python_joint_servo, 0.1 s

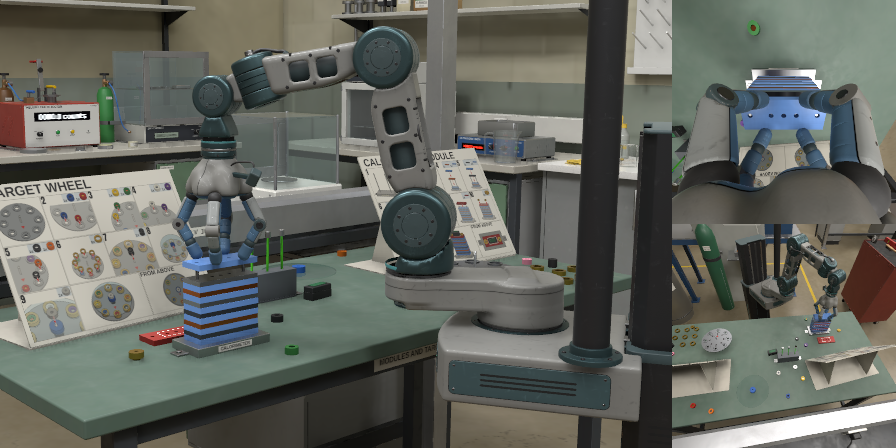R joints -13 8 5 105 0 70 -10, 560 69 1026, 0 0 -100, 97 26 0, 59, tips 0 -39 156, 39 0 157, 0 39 157, -39 0 157. Torso joints 581. Base. Camera -112 1550 1342, 30 -94 -16, -95 -30 1
arm.servo_j([-0.231, 0.139, 0.083, 1.835, 0.001, 1.221, -0.169])
arm.gripper.move(0.059)
arm.move_thumb(0.000, -0.039, 0.156)
arm.move_index(0.039, 0.000, 0.157)
arm.move_middle(0.000, 0.039, 0.157)
arm.move_ring(-0.039, 0.000, 0.157)
torso.move(0.581)
base.move(0.000, 0.000, 0.000)

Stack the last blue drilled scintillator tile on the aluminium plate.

arm.servo_j([-0.229, 0.140, 0.087, 1.846, -0.001, 1.207, -0.170])
arm.gripper.move(0.045)
arm.move_thumb(0.000, -0.028, 0.153)
arm.move_index(0.020, 0.000, 0.150)
arm.move_middle(0.000, 0.020, 0.150)
arm.move_ring(-0.020, 0.000, 0.150)
